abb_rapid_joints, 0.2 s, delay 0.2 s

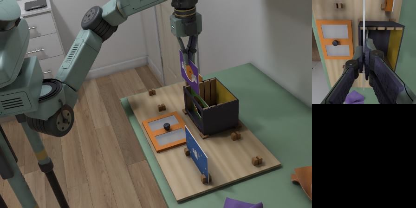R joints -53 121 69 84 -121 -112 40, 694 23 232, -1 0 -100, 99 14 -1, 1. Torso joints 611. Camera 479 -908 724, 8 82 -56, 98 -18 -12
MoveAbsJ [-53.4,120.9,68.7,84.1,-121.1,-111.6,39.6], vmax, fine, tool0;
g_MoveTo 1.0;
Set_torso [611.4];

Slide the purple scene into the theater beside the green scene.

MoveAbsJ [-43.4,120.9,73.6,77.3,-118.4,-110.3,38.6], vmax, fine, tool0;
g_MoveTo 0.0;
